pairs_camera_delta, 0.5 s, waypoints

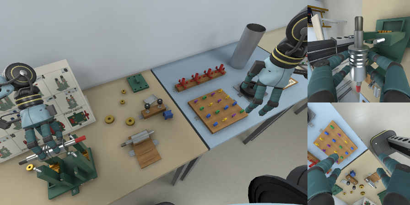R 305 -15 466, 0 62 78, -24 76 -60, 83, tips 19 -50 131, 19 50 131, -19 50 131, -19 -50 131. L -303 137 453, 32 94 16, -32 -5 95, 34, tips 18 25 130, 19 -25 131, -19 -25 131, -19 25 130. Base. Camera 1485, 0 -62 -78

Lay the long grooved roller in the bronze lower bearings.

R: position x=+0 y=+0 z=+0 rotation rx=+0.0 ry=-0.1 rz=+0.0 grip=+1 thumb thumb_x=+0 thumb_y=+0 thumb_z=+0 index index_x=+0 index_y=+0 index_z=+0 middle middle_x=+0 middle_y=+0 middle_z=+0 ring ring_x=+0 ring_y=+0 ring_z=+0 | L: position x=+0 y=+41 z=+53 rotation rx=+0.4 ry=+0.5 rz=-1.0 grip=-15 thumb thumb_x=+0 thumb_y=-34 thumb_z=-16 index index_x=+0 index_y=+50 index_z=-36 middle middle_x=+0 middle_y=+50 middle_z=-34 ring ring_x=+0 ring_y=-49 ring_z=-33
